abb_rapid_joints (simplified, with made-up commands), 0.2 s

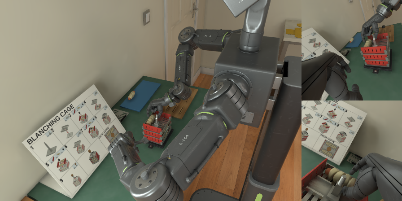R joints 83 26 -127 124 5 -72 136, 427 -16 110, 17 30 -94, 98 -1 18, 19, tips 12 18 104, 13 62 106, 5 37 58, -8 35 51, -18 34 46. L joints 48 76 -78 116 106 -28 -24, 399 205 133, -15 -34 -93, -70 70 -14, 18, tips 14 -18 90, 14 -61 91, 5 -36 62, -8 -34 56, -18 -33 50. Torso joints 849. Base. Camera 15 759 855, 38 -71 -59, -90 -44 -5
T_ROB_R: MoveAbsJ [82.9,26.5,-127.3,123.9,5.3,-72.1,135.5], v10, fine, tool0;
T_ROB_R: g_MoveTo 18.8;
T_ROB_R: Set_thumb [12.2,18.3,104.2];
T_ROB_R: Set_index [12.6,62.4,105.5];
T_ROB_R: Set_middle [5.2,36.8,57.9];
T_ROB_R: Set_ring [-8.5,34.6,51.3];
T_ROB_R: Set_little [-18.3,33.8,46.2];
T_ROB_L: MoveAbsJ [47.9,76.0,-77.8,115.9,106.5,-27.9,-24.5], v10, fine, tool0;
T_ROB_L: g_MoveTo 18.2;
T_ROB_L: Set_thumb [14.0,-17.6,90.2];
T_ROB_L: Set_index [13.8,-60.5,91.2];
T_ROB_L: Set_middle [5.2,-36.3,62.1];
T_ROB_L: Set_ring [-8.3,-34.0,55.5];
T_ROB_L: Set_little [-18.1,-32.6,50.2];
Set_torso [849.2];
Set_base [0.0,0.0,0.0];

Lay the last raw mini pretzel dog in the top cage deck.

T_ROB_R: g_MoveTo 20.3;
T_ROB_R: Set_thumb [12.2,16.9,104.2];
T_ROB_R: Set_index [12.6,62.7,105.5];
T_ROB_R: Set_middle [5.2,36.9,61.9];
T_ROB_R: Set_ring [-8.4,33.6,54.3];
T_ROB_R: Set_little [-17.2,32.9,48.3];
T_ROB_L: g_MoveTo 18.3;
T_ROB_L: Set_thumb [14.0,-17.1,90.5];
T_ROB_L: Set_index [13.5,-60.5,91.1];
T_ROB_L: Set_middle [5.2,-36.2,62.1];
T_ROB_L: Set_ring [-8.4,-34.1,55.6];
T_ROB_L: Set_little [-17.9,-32.5,50.2];
Set_base [-0.1,0.1,0.0];
